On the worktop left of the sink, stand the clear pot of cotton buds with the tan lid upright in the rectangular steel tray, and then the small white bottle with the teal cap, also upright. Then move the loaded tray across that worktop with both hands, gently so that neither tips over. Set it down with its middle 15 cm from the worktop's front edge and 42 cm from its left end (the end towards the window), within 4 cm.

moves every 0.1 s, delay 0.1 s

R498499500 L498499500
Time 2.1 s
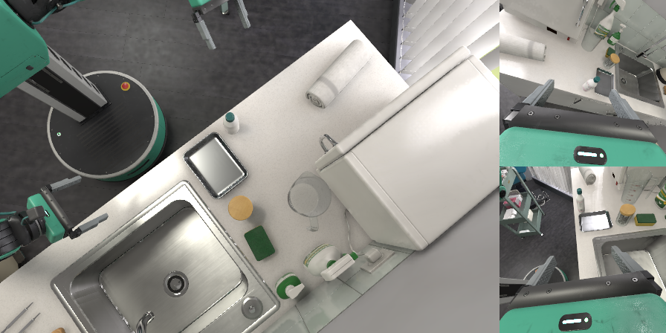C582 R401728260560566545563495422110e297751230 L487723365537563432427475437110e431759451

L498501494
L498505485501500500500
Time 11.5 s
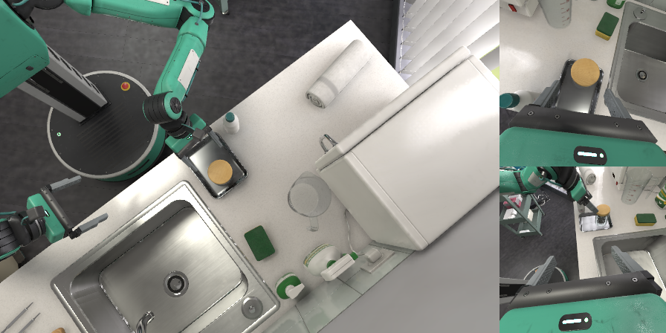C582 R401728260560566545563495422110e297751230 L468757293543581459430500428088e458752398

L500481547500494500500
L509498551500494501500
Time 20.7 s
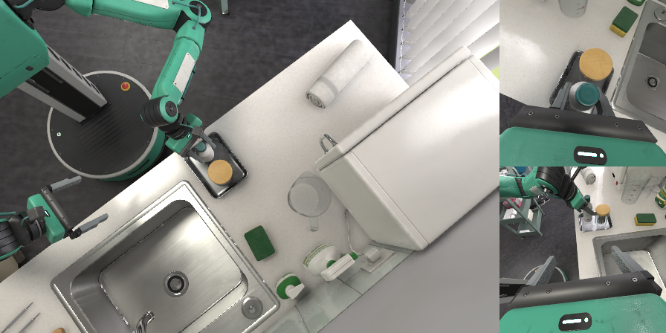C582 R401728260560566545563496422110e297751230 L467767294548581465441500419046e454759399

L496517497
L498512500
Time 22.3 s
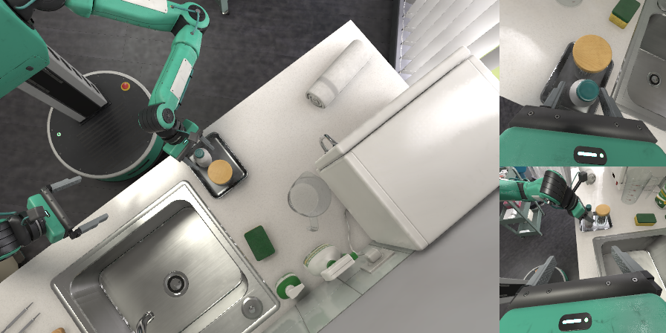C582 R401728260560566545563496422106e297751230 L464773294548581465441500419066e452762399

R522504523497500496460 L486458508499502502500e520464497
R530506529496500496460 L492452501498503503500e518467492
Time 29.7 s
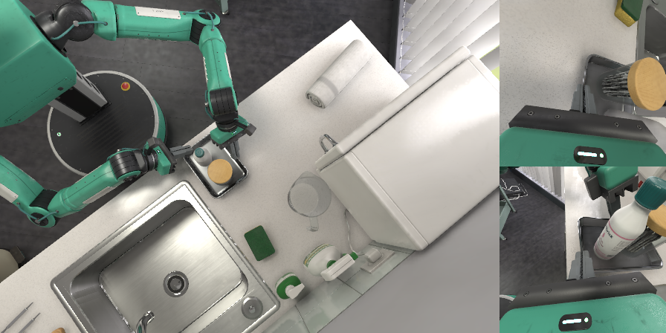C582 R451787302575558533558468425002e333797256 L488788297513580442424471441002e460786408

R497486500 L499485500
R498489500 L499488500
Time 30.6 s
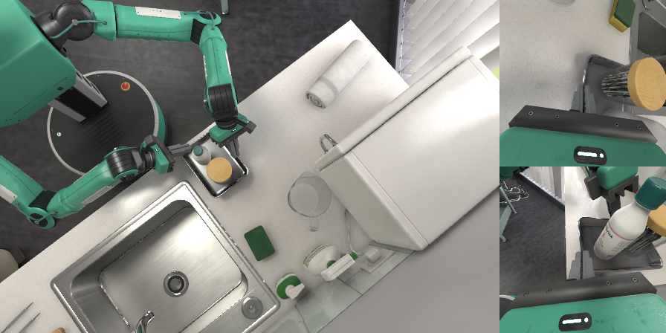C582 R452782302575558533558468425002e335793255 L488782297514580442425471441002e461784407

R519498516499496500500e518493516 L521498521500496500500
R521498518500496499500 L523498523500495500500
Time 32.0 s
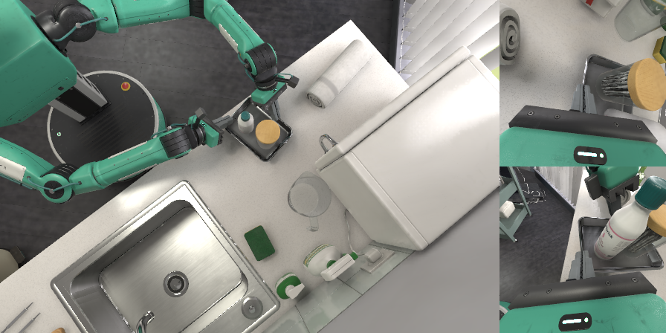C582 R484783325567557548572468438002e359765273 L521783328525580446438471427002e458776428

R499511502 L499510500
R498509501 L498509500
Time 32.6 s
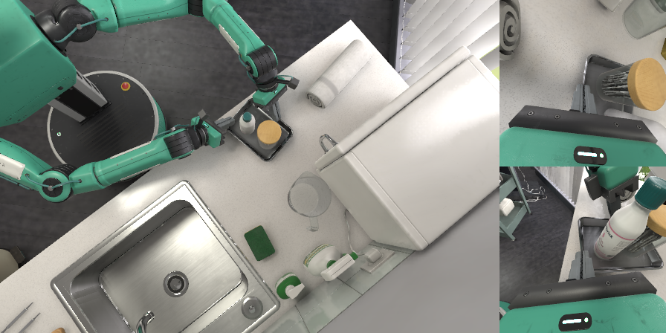C582 R485788326567558547572468438002e359764273 L522789329525580446438470427002e457777430

L499500499
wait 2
R498502501499499500522
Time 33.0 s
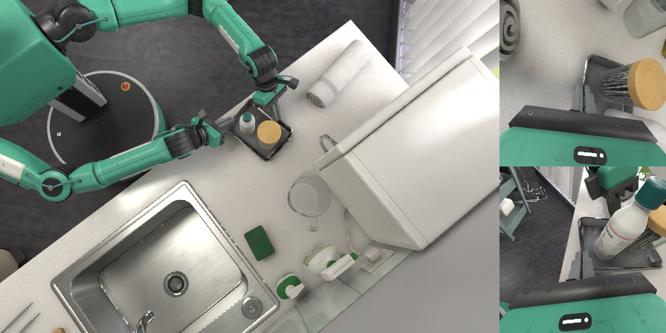C582 R485788326567558547572468438002e359764273 L522789329525580446438470427002e457777430

hold
hold
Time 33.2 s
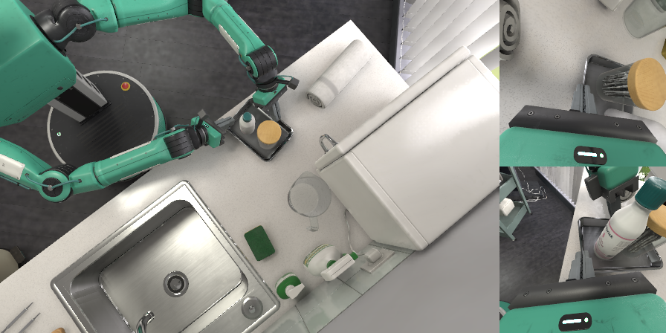C582 R485789326566558547572468439012e359764273 L522789329525580446438470427002e457777429

R499499500500500500500
R497497498502503499500
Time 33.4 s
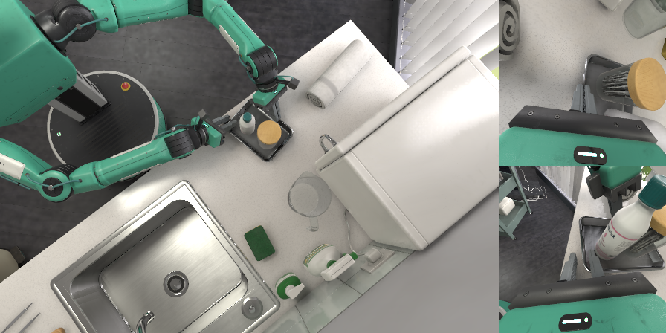C582 R485789326566558547572467439024e359764274 L522789329525580446438470427002e457777429

R494493495504507499500
R490489491507511498500
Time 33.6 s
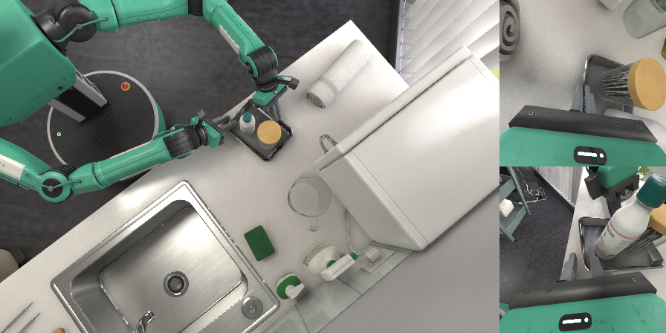C582 R484789326568557546570468436024e359764273 L522789329525580446438470427002e457777429

R488486490509514497500
R487485489510516498500
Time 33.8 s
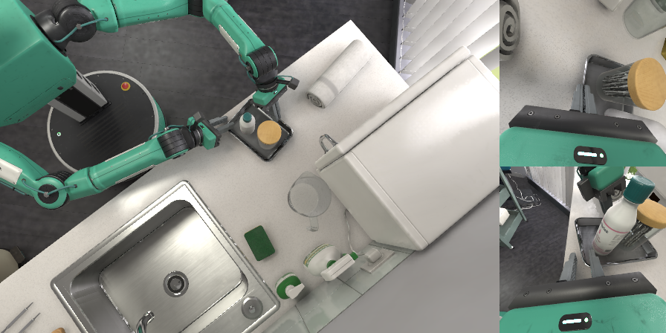C582 R482786323573553543564471428024e356764268 L522789329525580446438470427002e457777429

R487485489510516498500
R488487490510516498500
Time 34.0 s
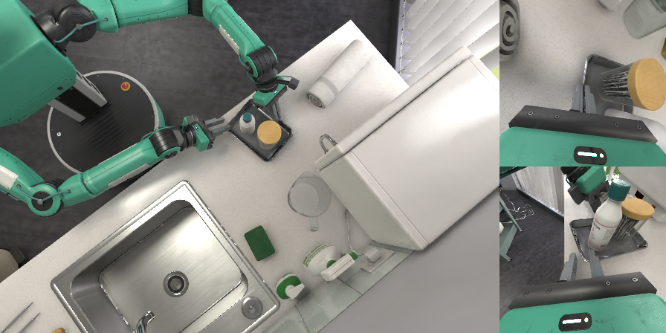C582 R480783321578549538554475420024e353763263 L522789329525580446439470427002e457777429

R489489491510516497500
R493495494510516497500
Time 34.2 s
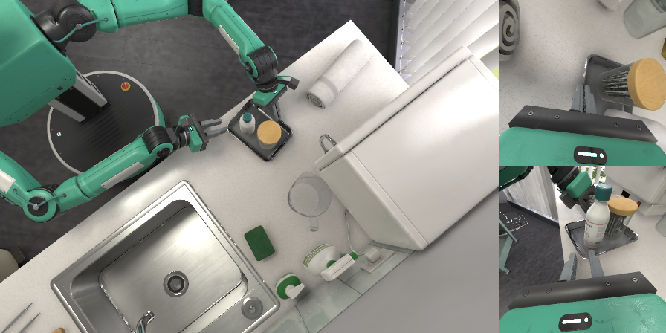C582 R478781319583545531544480412024e351763259 L522789329525580446438470427002e457777429

R498503498510516497500
R502510501510516498500
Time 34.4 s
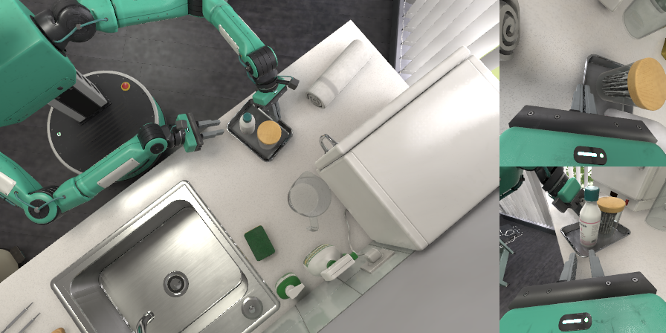C582 R477780318588542524533486407024e349767258 L522789329525580446439470427002e457777429

R504514503510516497500e503535522
R505514502509514497500
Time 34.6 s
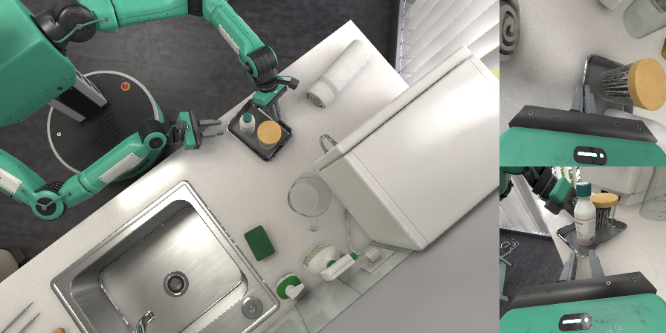C582 R478783318591539517522492403024e349775261 L522789329525580446438470427002e457777429

R505511502506511498500
R506506501503506499500
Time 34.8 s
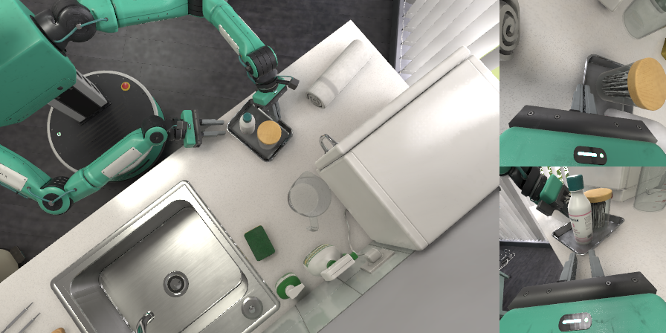C582 R479786319593536511512498401024e349782265 L522789329525580446438470427002e457777429

R508503501
R507501501501501500500
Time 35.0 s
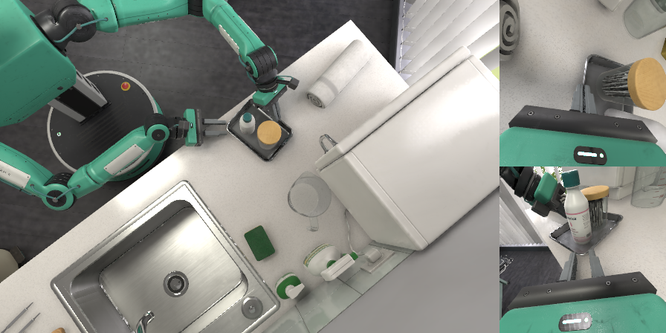C582 R481788319593536508509500400024e350784269 L522789329525580446438470427002e457777429

hold
R501500500500500500497
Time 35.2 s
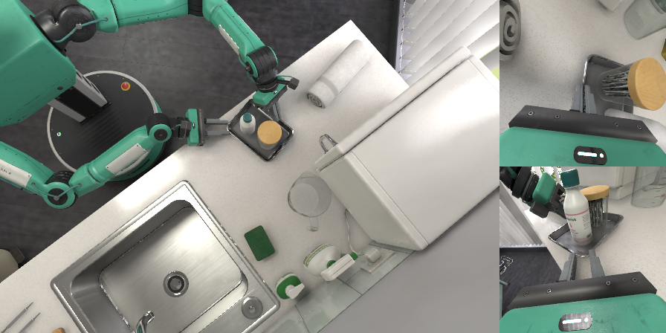C582 R482788319593536508508500400025e351784270 L522789329526580446439470427002e457777429

R501500500499500500496
hold
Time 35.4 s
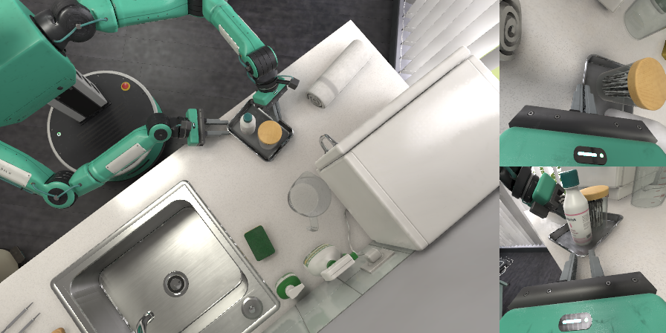C582 R482788319593536508508500400022e351784270 L522789329526580446439471426002e457777429

hold
hold
R507501500500496500500 L502499503500497500500
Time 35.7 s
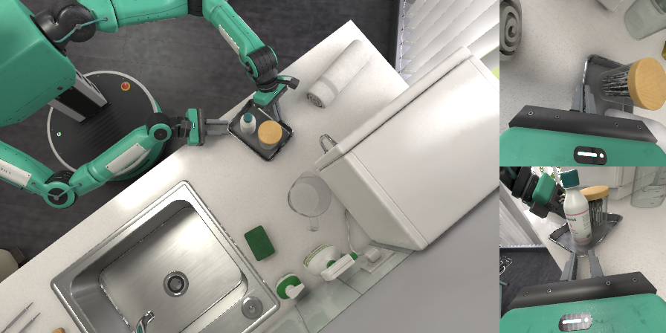C582 R482788319593536507508500400022e351784270 L522789329526580446439471426002e457777429

R513501499500492500500 L507499508500493500500
R518501499500489500500 L509499510500491500500
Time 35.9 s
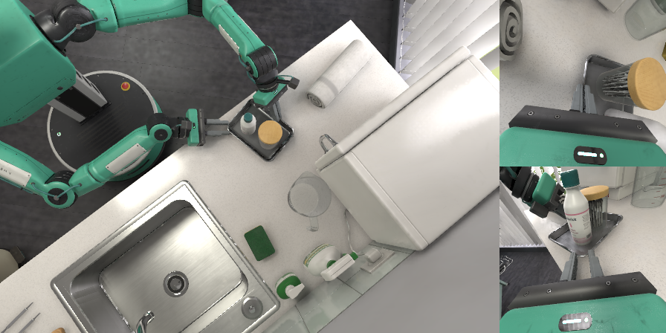C582 R482788319593536509510500400022e351784270 L523789329527580447440471425002e457777430

R519501500500489500500 L510499511500490500500
R520501500500489500500 L510499510500490501500
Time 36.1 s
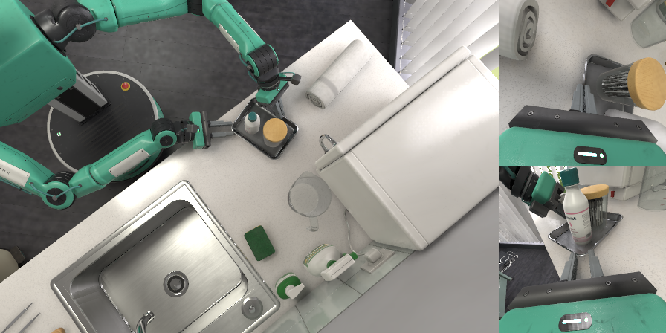C582 R486788318592536516517500401023e352780269 L526789332531580449446471421002e457776431

R520501500500489501500 L509499510500490501500
R518500500499490501500 L507499508500492501500
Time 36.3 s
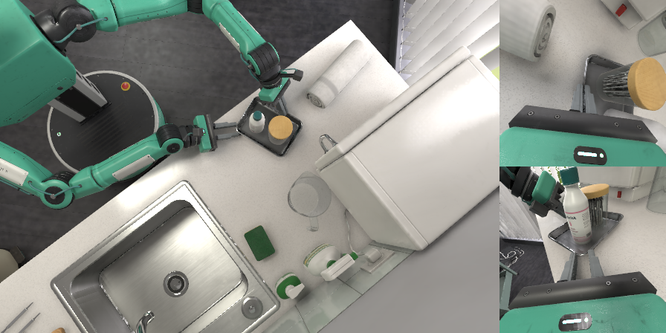C582 R490789318591536523525500403023e354774269 L529789334536580452452471417002e457775431

R515498500499492500500 L504499506500494501500
R509498501500496499500e509492513 L500499503500497501500
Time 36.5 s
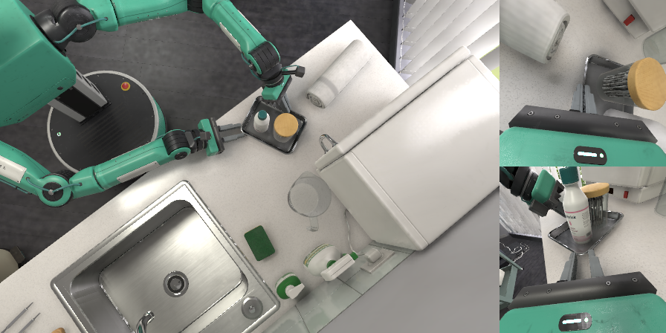C582 R494788317588536530532500405023e357767270 L531789336539580454458471414002e457775432

hold
hold
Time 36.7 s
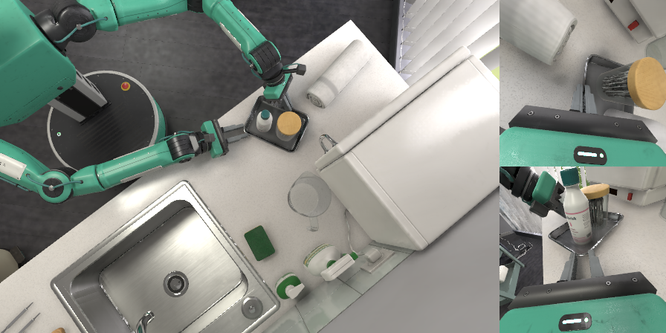C582 R496788317587536533535500406023e358765272 L532789337541580456461471412002e457775432

hold
R491493500499497498522 L496498498500501501522
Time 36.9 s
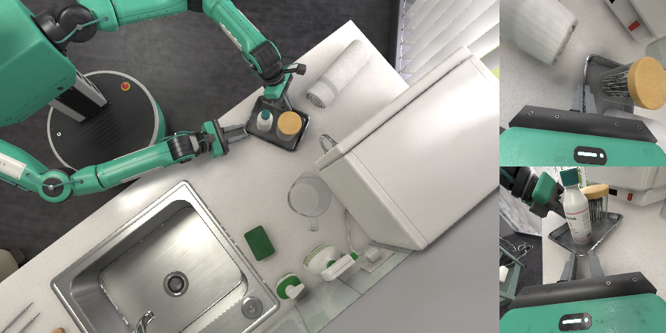C582 R496788317587535533535500406023e358765272 L532789337541580456461471412002e457775432

R479485497498495497500 L495497499
R464476493498492495500 L496490502
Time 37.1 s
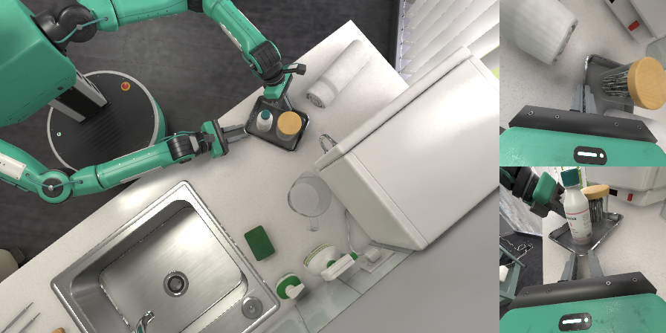C582 R495787317587535534537499407024e357765270 L532789337540580455461471413004e457775432

R454469490498490493500 L496480506500500500521
R450467489498489493500 L495473508
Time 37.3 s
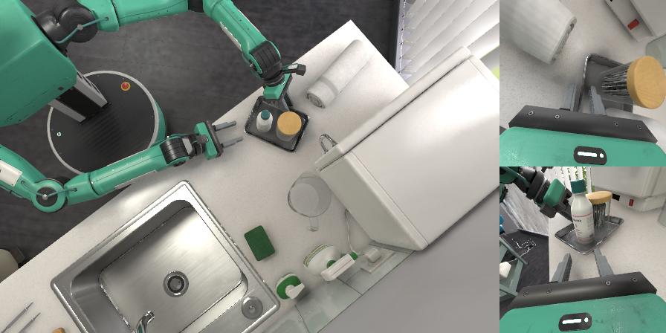C582 R489783315586533538541497409045e353764263 L532788337540580455461471413024e457774432

R452468490498489493500 L494470511
R461474493498490494500 L491467516
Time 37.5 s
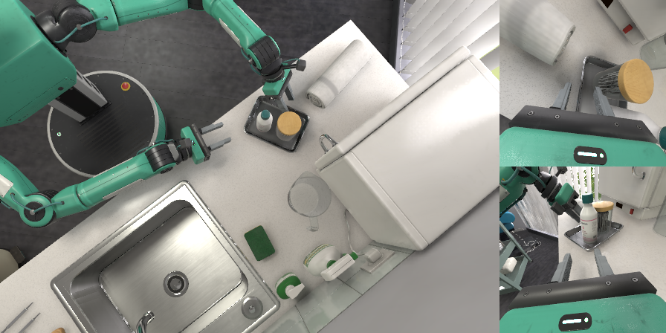C582 R479776313585529544548493412045e346764253 L531783339540580455461471413045e457772433

R472482495498493496500 L487464520
R484489498499496498500 L485464522
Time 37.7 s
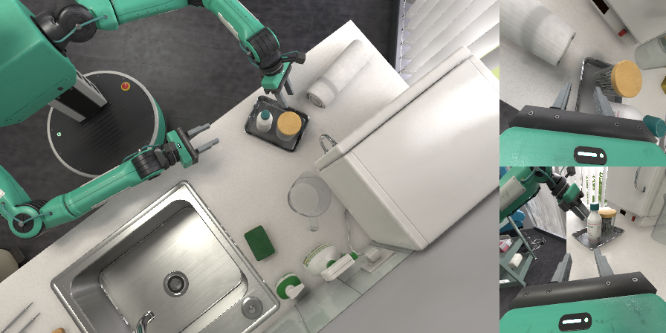C582 R470771311583526550553490416045e340764246 L529776342540580455461471413045e457769435

L485466521e496484513
L488473517e497488509
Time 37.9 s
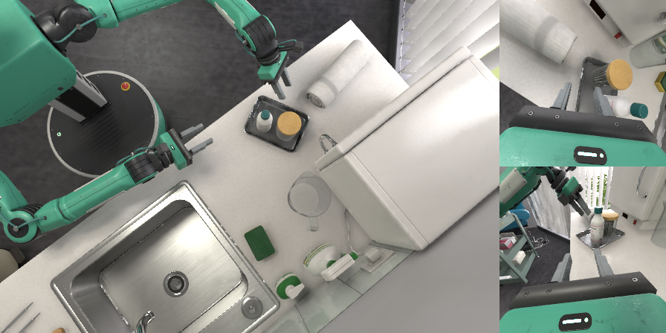C582 R467768310582525552556488418045e338765244 L527768346540580455461471413045e456764440

L492481512e498491506
L495490506e499495503
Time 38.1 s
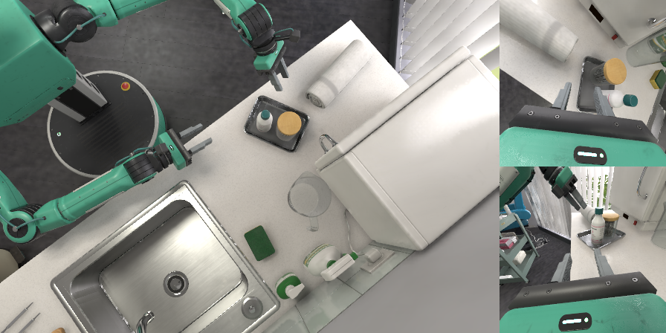C582 R467768310582525552556488418045e337765244 L524762350540580455461471413045e455761443

R498499501
hold
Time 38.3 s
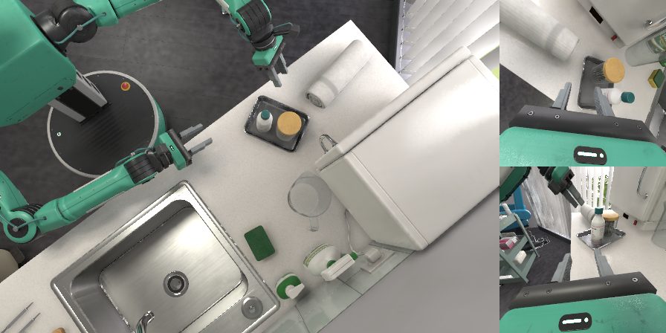C582 R467768310582525552556488418045e337765244 L523760352540580455461471413045e454759444

L498499500
hold
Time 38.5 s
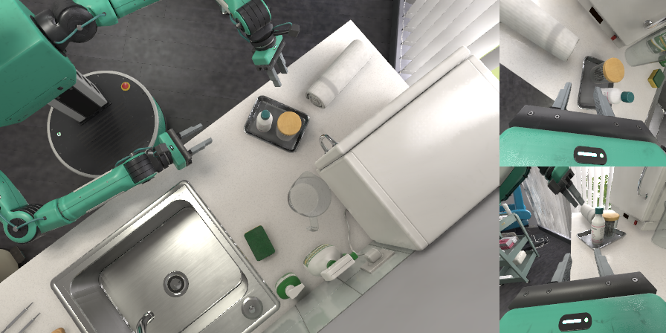C582 R467768310582525552556488418045e337765244 L523760352540580455461471413045e454759444

hold
hold
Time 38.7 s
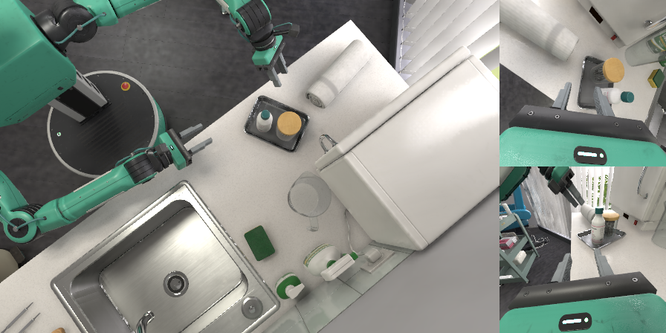C582 R467769310582525552556488418045e337765244 L523760351540580455461471413045e454759444

hold
hold
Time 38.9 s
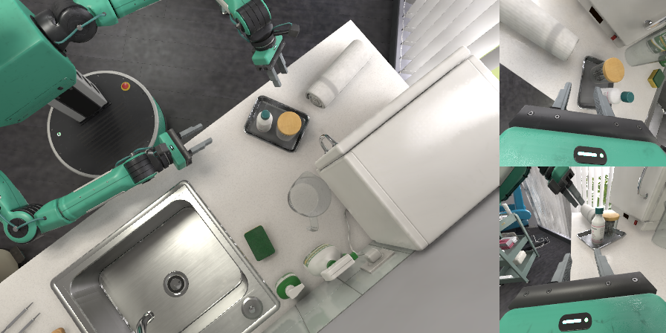C582 R467768310582525552556488418045e337765244 L523760351540580455461471413045e454759444

hold
hold
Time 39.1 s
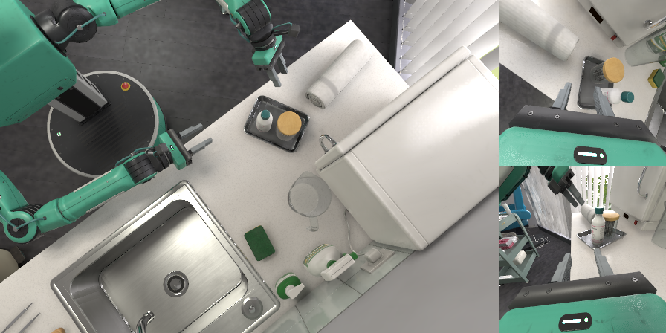C582 R467768310582525552556488418045e337765244 L523760351540580455461471413045e454759444

hold
hold
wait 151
done
